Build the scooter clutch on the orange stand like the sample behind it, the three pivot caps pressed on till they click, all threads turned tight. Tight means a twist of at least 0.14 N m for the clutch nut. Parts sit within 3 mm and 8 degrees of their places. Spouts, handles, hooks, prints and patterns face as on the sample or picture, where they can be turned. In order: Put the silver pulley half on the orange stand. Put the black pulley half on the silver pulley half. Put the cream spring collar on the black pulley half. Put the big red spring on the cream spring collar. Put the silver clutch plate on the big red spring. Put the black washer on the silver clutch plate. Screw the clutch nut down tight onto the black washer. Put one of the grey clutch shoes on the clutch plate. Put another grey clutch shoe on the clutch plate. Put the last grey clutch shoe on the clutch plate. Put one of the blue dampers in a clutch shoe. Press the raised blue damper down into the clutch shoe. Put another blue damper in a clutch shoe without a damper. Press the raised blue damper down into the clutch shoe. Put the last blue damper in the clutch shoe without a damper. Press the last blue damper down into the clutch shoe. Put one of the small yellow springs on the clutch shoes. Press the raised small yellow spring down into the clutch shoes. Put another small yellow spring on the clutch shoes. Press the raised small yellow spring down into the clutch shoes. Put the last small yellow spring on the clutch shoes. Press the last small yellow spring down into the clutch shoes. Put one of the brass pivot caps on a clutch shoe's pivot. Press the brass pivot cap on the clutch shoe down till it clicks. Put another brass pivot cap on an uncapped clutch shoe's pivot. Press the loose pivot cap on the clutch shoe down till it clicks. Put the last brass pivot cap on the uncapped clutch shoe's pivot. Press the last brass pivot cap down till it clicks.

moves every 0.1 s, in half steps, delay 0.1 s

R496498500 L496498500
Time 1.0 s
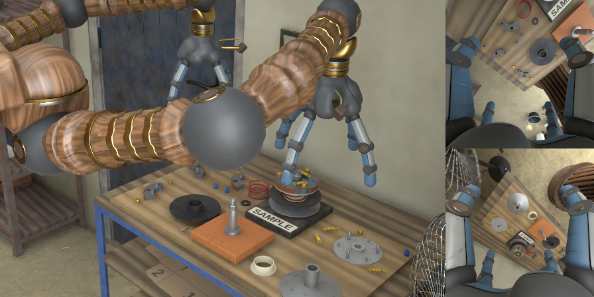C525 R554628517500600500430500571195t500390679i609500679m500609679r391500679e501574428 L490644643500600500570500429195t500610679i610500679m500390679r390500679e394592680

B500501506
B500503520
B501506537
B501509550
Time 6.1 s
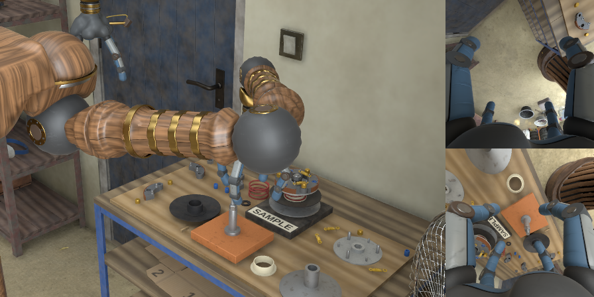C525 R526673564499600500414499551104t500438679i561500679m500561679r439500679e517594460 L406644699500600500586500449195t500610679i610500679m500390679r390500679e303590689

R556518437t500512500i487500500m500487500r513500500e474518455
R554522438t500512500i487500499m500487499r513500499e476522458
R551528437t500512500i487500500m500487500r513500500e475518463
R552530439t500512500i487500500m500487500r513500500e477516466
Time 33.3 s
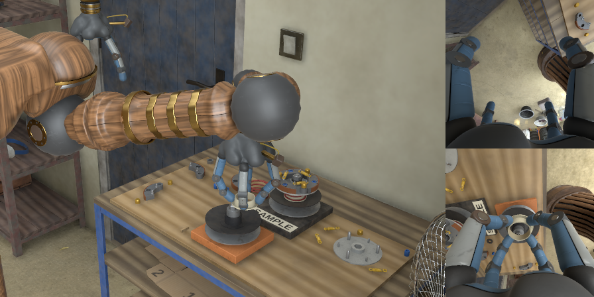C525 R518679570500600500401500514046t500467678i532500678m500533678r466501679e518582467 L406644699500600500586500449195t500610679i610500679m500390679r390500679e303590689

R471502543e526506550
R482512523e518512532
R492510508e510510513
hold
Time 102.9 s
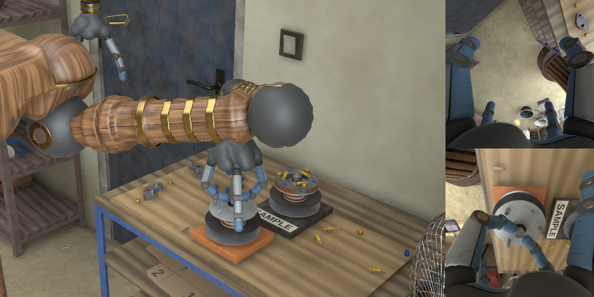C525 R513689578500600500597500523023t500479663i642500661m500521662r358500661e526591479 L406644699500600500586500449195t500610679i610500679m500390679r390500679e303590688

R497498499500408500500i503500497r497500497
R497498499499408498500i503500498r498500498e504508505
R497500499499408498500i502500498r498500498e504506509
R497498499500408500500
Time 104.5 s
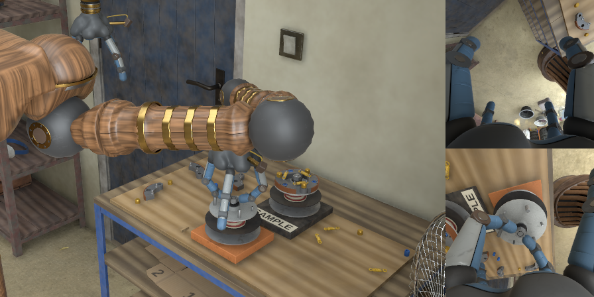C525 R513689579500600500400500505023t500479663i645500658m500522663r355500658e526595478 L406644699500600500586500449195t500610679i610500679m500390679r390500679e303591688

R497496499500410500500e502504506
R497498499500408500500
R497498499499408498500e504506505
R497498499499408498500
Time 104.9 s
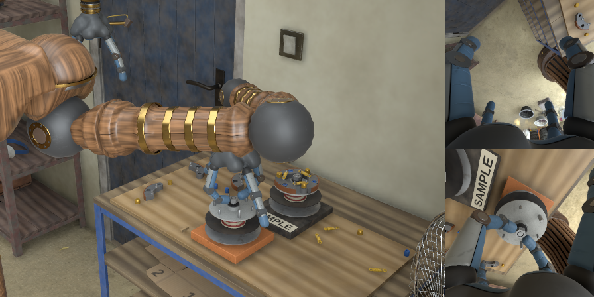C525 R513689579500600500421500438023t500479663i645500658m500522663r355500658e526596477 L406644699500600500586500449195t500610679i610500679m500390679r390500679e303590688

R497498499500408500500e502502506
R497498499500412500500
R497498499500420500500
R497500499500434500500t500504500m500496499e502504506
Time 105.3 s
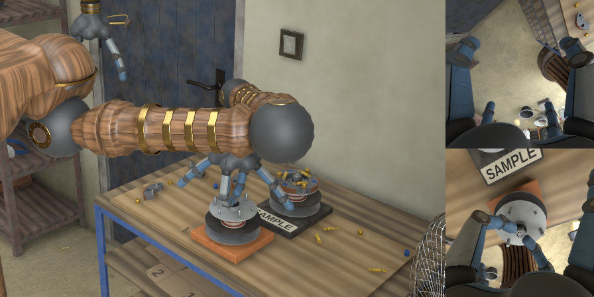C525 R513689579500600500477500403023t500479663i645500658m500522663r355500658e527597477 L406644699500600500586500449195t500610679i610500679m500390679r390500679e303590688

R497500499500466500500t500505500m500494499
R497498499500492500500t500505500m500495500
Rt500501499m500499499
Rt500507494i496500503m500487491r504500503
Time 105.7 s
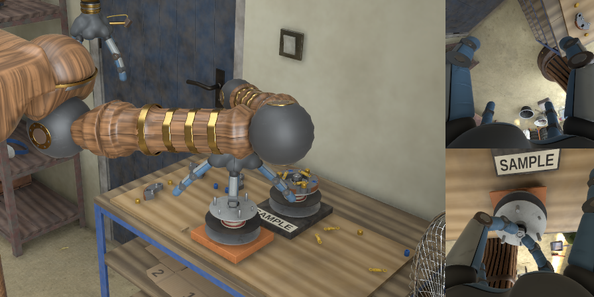C525 R513689578500600500493500400017t500482664i645500658m500519664r355500658e526597477 L406644699500600500586500449195t500610679i610500679m500390679r390500679e303590688

Rt500514488i494500505m500478481r506500505
R498498501500510500500t500518485i492500506m500472476r508500506
R498496501500538500500i492500506m500474477r508500506
R497496499499566498500t500517486i492500506m500473476r508500506e503496507
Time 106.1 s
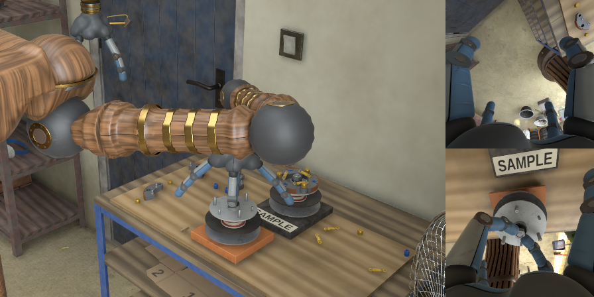C525 R513690578500600500479500402014t500484662i638500664m500517662r362500664e527597477 L406644699500600500586500449195t500610679i610500679m500390679r390500679e303590688

R497496499501584497500i492500505r508500505
R497496499502590499500i492500505r508500505e501494506
R498496501501592502500i492500505r508500505
R498496501500592500500i493500504r507500504
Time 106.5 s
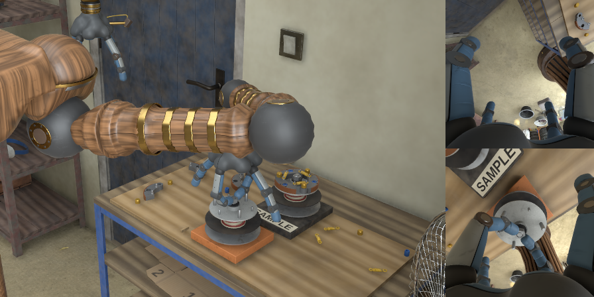C525 R513690578500600500429500430014t500484662i630500669m500517662r370500669e526596477 L406644699500600500586500449195t500610679i610500679m500390679r390500679e303590688

R496496502500592500500i493500504r507500504e503496507
R496496502500592500500i493500504r507500504
R496496502500592500500e503496507
R498496501500592500500i495500503r505500503
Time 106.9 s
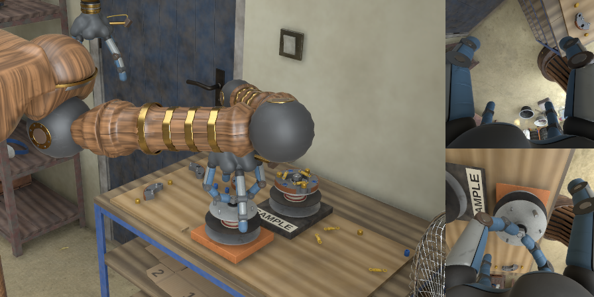C525 R513690578500600500400500503014t500484662i621500674m500518662r379500674e526595477 L406644699500600500586500449195t500610679i610500679m500390679r390500679e303590688

R498496501500592500500i495500503r505500503e502494510
R496496502500592500500
R496496502500592500500
R498496501502592499500e501494508
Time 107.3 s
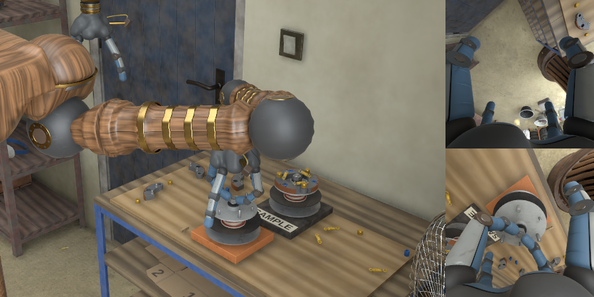C525 R513690578500600500426500568014t500484662i616500677m500517662r384500677e526595478 L406644699500600500586500449195t500610679i610500679m500390679r390500679e303591688

R498496501502592499500
R499496503500592500500e503496507
R499496503500592500500
R499496503500592500500e503494512
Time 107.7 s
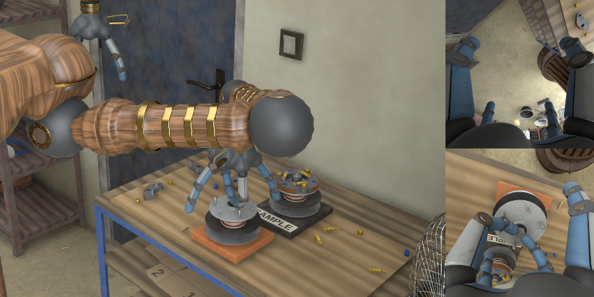C525 R513690578501600500488500599014t500484662i616500677m500517662r384500677e526594478 L405644699500600500586500449195t500610679i610500679m500390679r390500679e303590688

R499496503500592500500
R499496503502592499500e502496504
R498496501502592499500
R498496501500592500500e502492510
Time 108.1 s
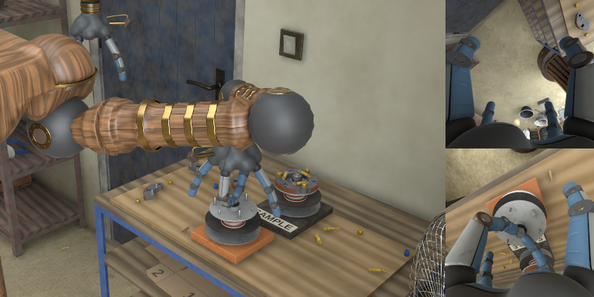C525 R513690578501600500556500583014t500484662i616500677m500517662r384500677e526593478 L406644699500600500586500449195t500610679i610500679m500390679r390500679e303591688

R499496503500592500500
R498496501502592499500
R498496501502592499500e502496504
R500496500502592499500
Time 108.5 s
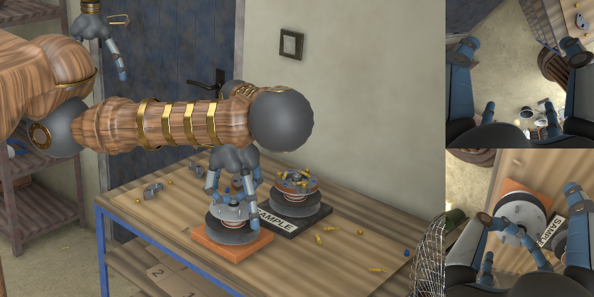C525 R513690578500600500597500526014t500484662i616500677m500517662r384500677e526591479 L406644699500600500586500449195t500610679i610500679m500390679r390500679e303590688

R500496500502592499500e501492506
R498496501502592499500t500515488m500476480
R498496501500584500500t500507496m500489493e502494506
R500496500500574500500t500499500m500499500
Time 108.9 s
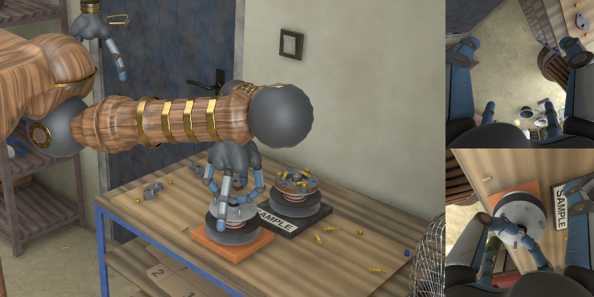C525 R513690579500600500591500458014t500484662i616500677m500517662r384500677e526590479 L406644699500600500586500449195t500610679i610500679m500390679r390500679e303590689

R498496501500548500500m500501500
Rt500498499m500502499
R497498499t500498499m500502499
Rt500498499
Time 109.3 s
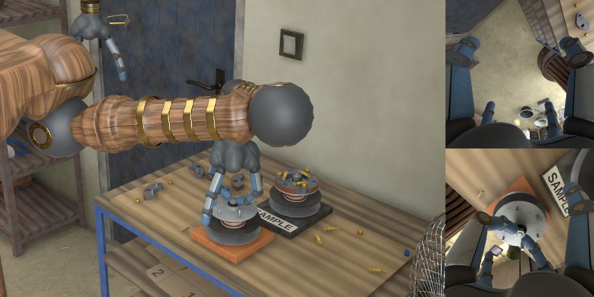C525 R513690579500600500580500440020t500481662i616500677m499520662r384500677e526590479 L406644699500600500586500449195t500610679i610500679m500390679r390500679e303590688

hold
R497498499500474500500t500499500i511500494r489500494e502498506
R497496499500442500500t500499501i517500491m501501500r481500490
R497496499500422500500t500499501i520500488r477500485
R497498499500412500500t500499501i516500489r484500489e503506503
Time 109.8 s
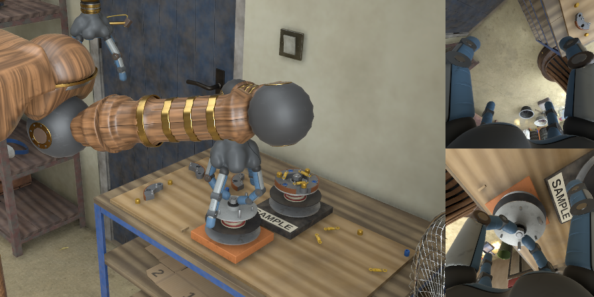C525 R513689579500600500594500466022t500479662i628500671m500521662r370500670e526590479 L406644699500600500586500449195t500610679i610500679m500390679r390500679e303590688

R497498499500408500500i514500489r494500495
R497498499499408498500r495500496
R497498499499408498500e503504507
R497498499500408500500i503500498r494500495
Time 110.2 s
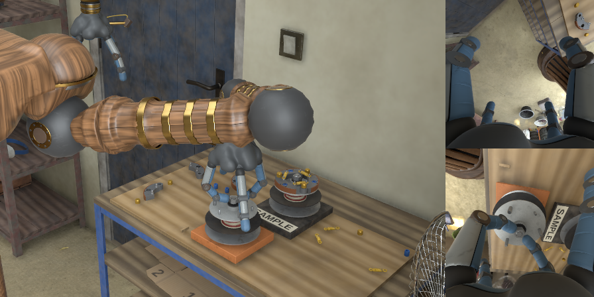C525 R513689579501600500594499535023t500479663i643500659m500521662r363500665e526591479 L406644699500600500586500449195t500610679i610500679m500390679r390500679e303590688

R496498500500410500500r495500496e503508507
R497498499500410500500i501500499r495500496
R497498499500408500500r495500496e503506507
R497498499499408498500r495500496
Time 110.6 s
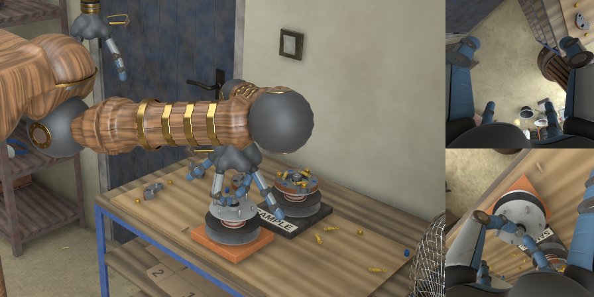C525 R513689579500600501548499588023t500479663i645500659m500521662r358500661e526593478 L406644699500600500586500449195t500610679i610500679m500390679r390500679e303590688

R497498499499408498500i504500497
R497498499498408501500e504504509
R498498501500410500500i504500497r498500498
R498498501499410498500i501500499e504504509
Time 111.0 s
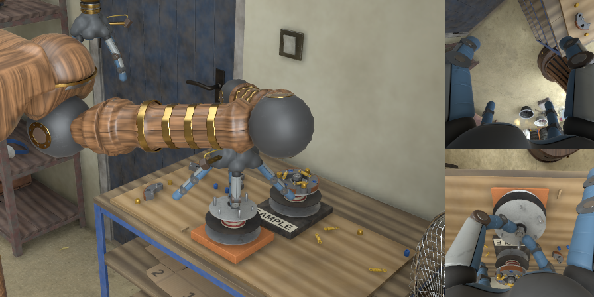C525 R513689579500600500479500598023t500479663i646500658m500521662r356500659e526594478 L406644699500600500586500449195t500610679i610500679m500390679r390500679e303590688

R497498499499408498500
R496496500500408500500r497500497e502504506
R496498500500408500500i502500498
R497498499499408498500e504506509
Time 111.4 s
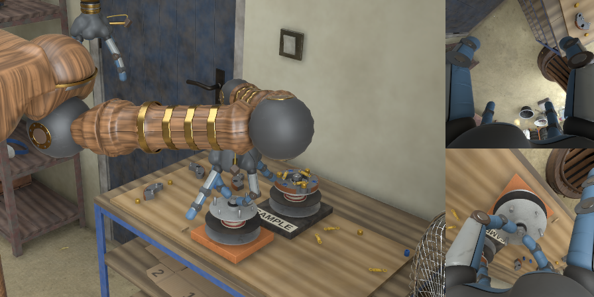C525 R513689579500600500420500560023t500479663i644500660m500521662r356500660e526595478 L406644699500600500586500449195t500610679i610500679m500390679r390500679e303591688

R497498499499408498500
R497498499500410500500e502502506
R497498499500410500500
R497496499499408498500
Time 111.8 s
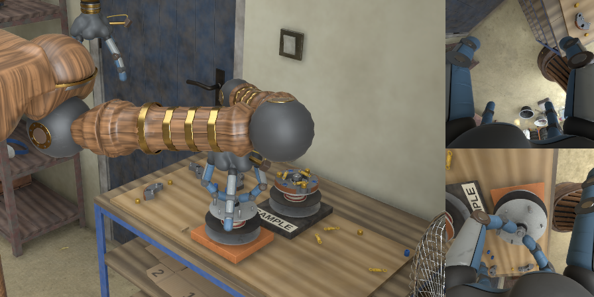C525 R513689579500600500400500503023t500479663i644500659m500521662r356500660e526596478 L406644699500600500586500449195t500610679i610500679m500390679r390500679e303590688

R497496499500408500500e502504506
R497498499500408500500
R497498499500408500500e502502506
R497498499500410500500
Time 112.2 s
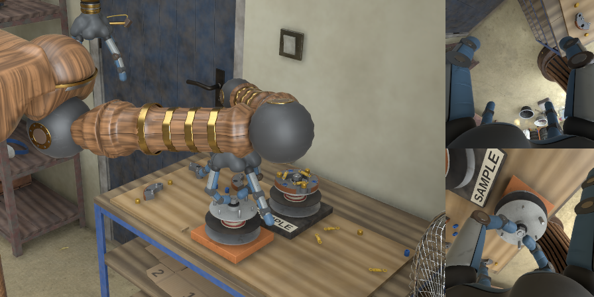C525 R513689579500600500429500430023t500479663i644500659m500521662r356500660e526596477 L406644699500600500586500449195t500610679i610500679m500390679r390500679e303591688

R497498499499414498500e504504509
R497500499499420498500
R497502499500440500500t500505500i502500498m500496500r498500498
R497500499500472500500
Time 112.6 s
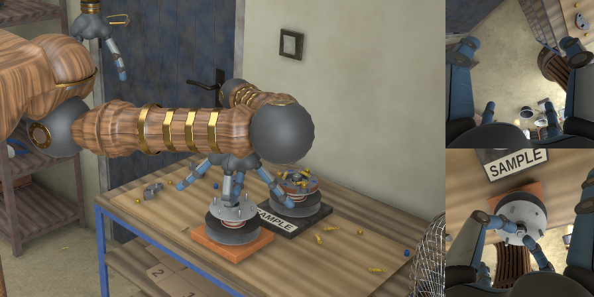C525 R513689579501600500484500401023t500479663i644500659m500521662r356500660e527598477 L406644699500600500586500449195t500610679i610500679m500390679r390500679e303590688

Rt500505500m500495500
Rt500501500m500499500
Rt500506495i501500499m500490493r498500498
Rt500513489i497500502m500480483r502500501
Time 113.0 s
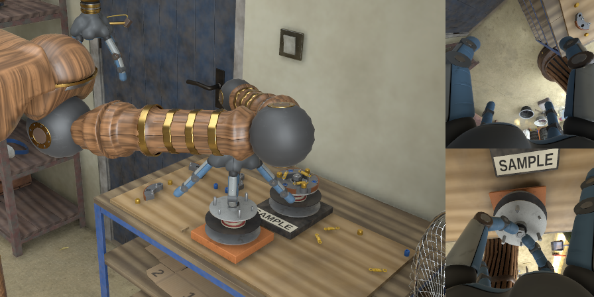C525 R513689579501600500491500400016t500483663i643500660m500519663r358500661e527598477 L406644699500600500586500449195t500610679i610500679m500390679r390500679e303590688

Rt500518484i494500505m500472475r506500504
Rt500517486i492500506m500474477r507500506
R498498501500514500500t500517486i494500504m500473477r505500504e502492506
R498498501502542499500i496500503r503500502
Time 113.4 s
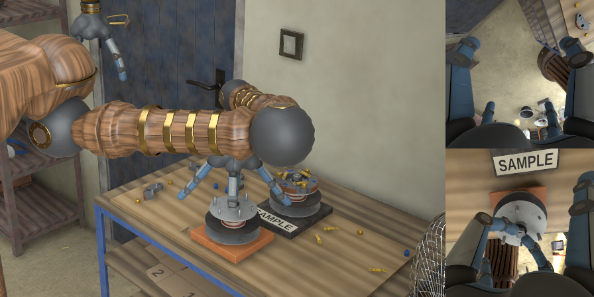C525 R513690579500600500487500401014t500484662i631500670m500518662r367500668e527597478 L406644699500600500586500449195t500610679i610500679m500390679r390500679e303590688

R498496501502568499500i499500501r503500502
R498498501500584500500i501500499e504502505
R498498501500592500500r503500502e504496509
R498498501500594500500
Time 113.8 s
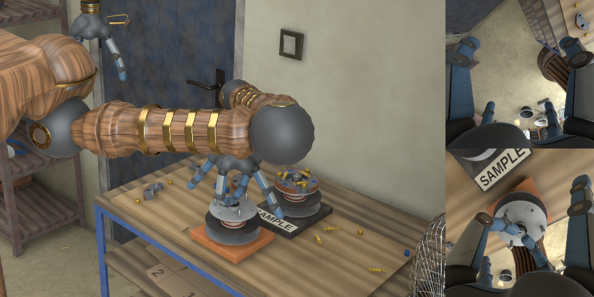C525 R513690579500600500439500420014t500485662i629500671m500518662r370500670e527597477 L406644699500600500586500449195t500610679i610500679m500390679r390500679e303590688

R496496502502594499500i497500502e502496504
R496496502502592499500i495500503
R496498502500592500500e503496507
R496496502500592500500
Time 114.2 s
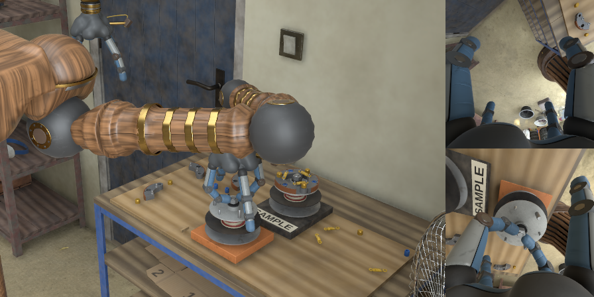C525 R513690578500600500401500489014t500484662i625500673m501518662r372500672e527596478 L406644699500600500586500449195t500610679i610500679m500390679r390500679e303591688

R496496502500592500500e503496507
R496496502500594500500i498500501
R496496502502594499500e502496510
R496496502502592499500
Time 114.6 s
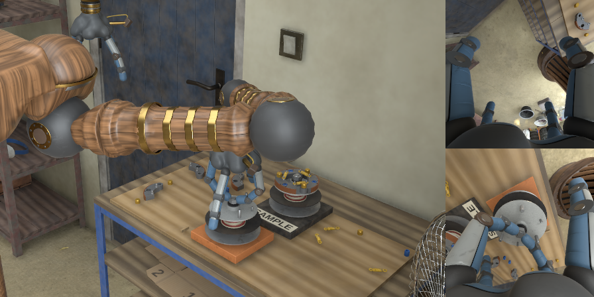C525 R513690578501600500418501558014t500484662i623500674m501518662r372500672e526595478 L406644699500600500586500449195t500610679i610500679m500390679r390500679e303590688

R496496502500592500500i498500501e503496507
R497496503501592502500
R497496503502592499500e502496510
R497496503502592499500
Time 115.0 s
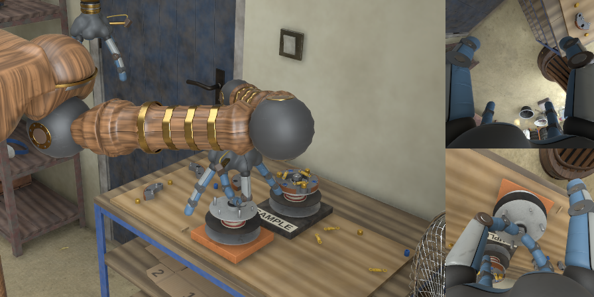C525 R513690578501600500476500597014t500484662i622500675m501517662r372500672e526594478 L406644699500600500586500449195t500610679i610500679m500390679r390500679e303590688

R497496503500592500500e503492507
R499496503501594502500t500518485i498500501
R499496503502594499500e502494504
R499496503502592499500
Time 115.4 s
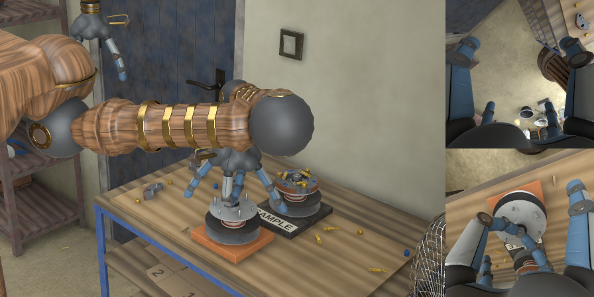C525 R513690578500600500546500589014t500484662i621500675m500517662r372500672e526593478 L406644699500600500586500449195t500610679i610500679m500390679r390500679e303590688

R499496503502592499500e502496510
R499498503500594500500
R499496503500592500500e503496507
R499496503502592499500e501492506
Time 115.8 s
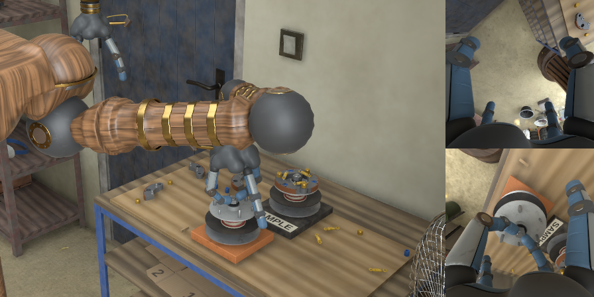C525 R513690578500600499593500536014t500484663i620500676m500517662r372500672e526592479 L406644699500600500586500449195t500610679i610500679m500390679r390500679e303590689

R499496503502594499500
R499496503502590499500t500513490m500480485e501494508
R499496503502580499500t500504497m500494496
R499496503502564499500t500499500m500501500
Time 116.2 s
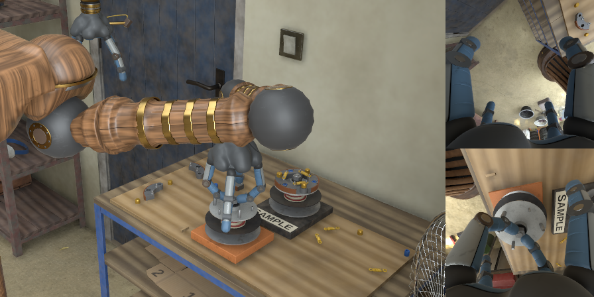C525 R513690579501600500595499470014t500484663i620500676m500517663r372500672e526591479 L406644699500600500586500449195t500610679i610500679m500390679r390500679e303590688

R498496501500536500500t500498500
Rt500498499m501502499
Rt500498499m501502499
R497498499t500497500m501503500
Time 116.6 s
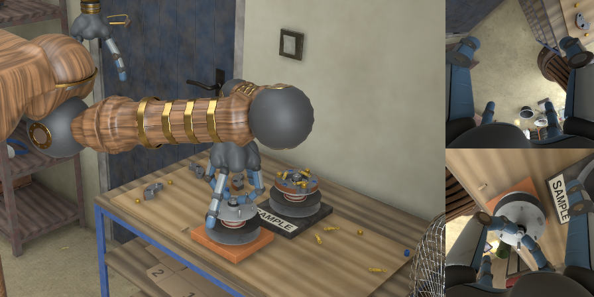C525 R513689579500600500589500455019t500481662i620500676m500520662r372500672e526591479 L406644699500600500586500449195t500610679i610500679m500390679r390500679e303590688

R497498499500492500500i503500498m500502500r498500498
R497498499500466500500i514500491r490500493e503500501
R497498499500438500500t500499500i520500487r489500492
R497496499500418500500i516500489r488500491e503504501
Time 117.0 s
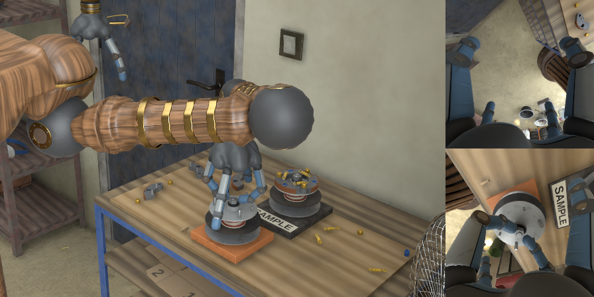C525 R513689579500600500598500479023t500479663i631500669m500522662r364500666e526591479 L406644699500600500586500449195t500610679i610500679m500390679r390500679e303590688

R497496499500410500500i513500490
R497498499500408500500i508500493r491500492e503508503
R497500499499406498500i506500495
R497498499499406498500r495500496e504506509
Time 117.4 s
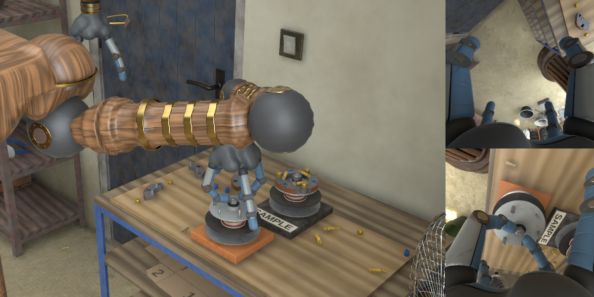C525 R513689579501600500588499548024t500478663i644500659m500522662r358500662e526592478 L406644699500600500586500449195t500610679i610500679m500390679r390500679e303590688

R497498499500406500500r495500496
R497498499500406500500e502504506
R497498499499406498500r498500498
R497496499499406498500
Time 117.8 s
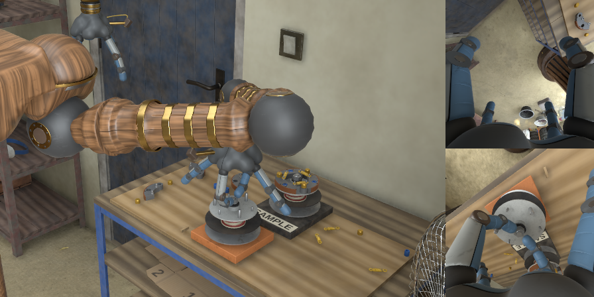C525 R513689579500600501542499591024t500478663i646500658m500522662r355500659e526593478 L406644699500600500586500449195t500610679i610500679m500390679r390500679e303590688

R497498499498406501500r498500498e504506505
R497498499498408501500
R498498501500408500500r497500497e503502507
R498498501500406500500
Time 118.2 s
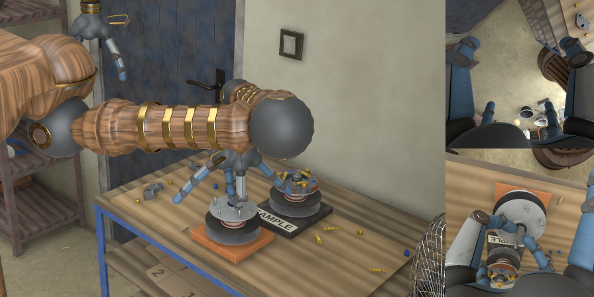C525 R513689579500600500463500593024t500478663i646500658m500522662r356500660e526594478 L406644699500600500586500449195t500610679i610500679m500390679r390500679e303590688

R496498500499406498500
R496498500499406498500e504504505
R497496499500406500500
R497496499500406500500e502504506
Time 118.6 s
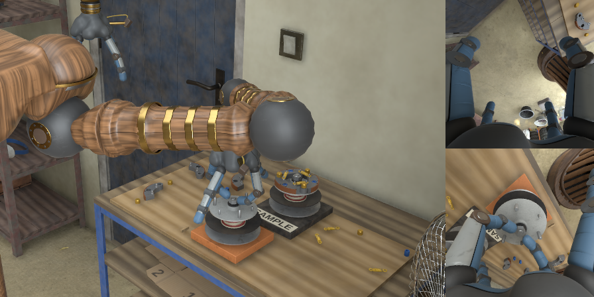C525 R513689579500600500410500544024t500478663i646500658m500522662r356500660e527596478 L406644699500600500586500449195t500610679i610500679m500390679r390500679e303590688

R497498499499408498500
R497498499499408498500e503502503
R497498499500406500500
R497498499500406500500e502502506
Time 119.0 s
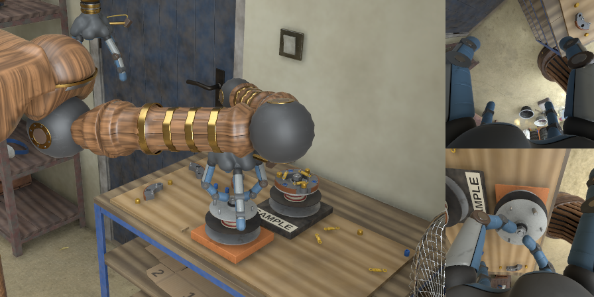C525 R513689579500600500404500473024t500478663i646500658m500522662r356500660e527597478 L406644699500600500586500449195t500610679i610500679m500390679r390500679e303590688

R497498499500406500500
R497498499500406500500e503504501
R497498499500408500500
R497498499499408498500e503504503
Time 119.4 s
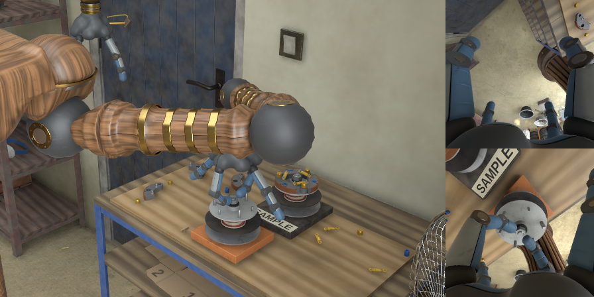C525 R513689579500600500446500416024t500478663i646500658m500522662r356500660e527597477 L406644699500600500586500449195t500610679i610500679m500390679r390500679e303590688

R497500499500416500500
R497500499500428500500t500501500m500499500r498500498e502502506
R497500499500454500500t500505500m500496500
hold
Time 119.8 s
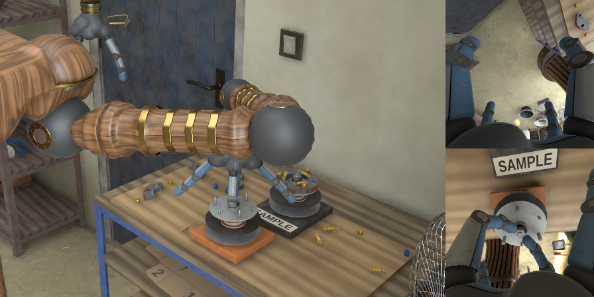C525 R513689579500600500496500400022t500480663i646500658m500521662r357500660e527598477 L406644699500600500586500449195t500610679i610500679m500390679r390500679e303591688

Rt500505500m500496500r497500497
Rt500505500m500501500
Rt500501499m500497498r497500497
Rt500502497i495500505m500494496r499500499
Rt500503496i492500506m500491494r504500503
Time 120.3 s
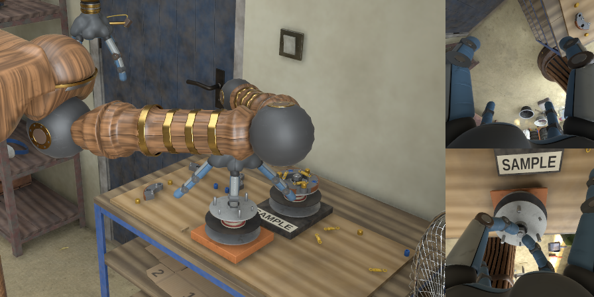C525 R513689579500600500496500400016t500484663i645500658m500520663r358500661e527598477 L406644699500600500586500449195t500610679i610500679m500390679r390500679e303591688

Ri492500506m500492495r507500505
R497498499502524499500t500504497i492500506m500492495r507500506
R497498499502556499500i492500506r504500503
R497498499500578500500i492500505r502500501e503496512
